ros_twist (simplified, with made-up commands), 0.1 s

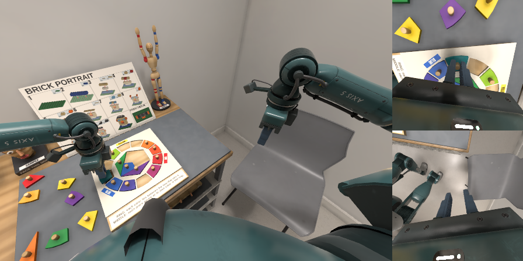R 352 -291 205, 0 0 -100, 71 -70 0, 28. L 444 240 60, -7 15 -99, 99 11 -5, 11. Base. Camera 108 -20 534, 69 -17 -71, -24 -97 0

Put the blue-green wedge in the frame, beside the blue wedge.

right_twist: {linear: {x: 0.000, y: 0.000, z: 0.000}, angular: {x: 0.00, y: 0.00, z: 0.00}}
right_gripper: {position: 0.028}
left_twist: {linear: {x: 0.013, y: -0.034, z: -0.010}, angular: {x: 0.00, y: 0.00, z: 0.00}}
left_gripper: {position: 0.000}
cmd_vel: {linear: {x: 0.000, y: 0.000}, angular: {z: 0.00}}
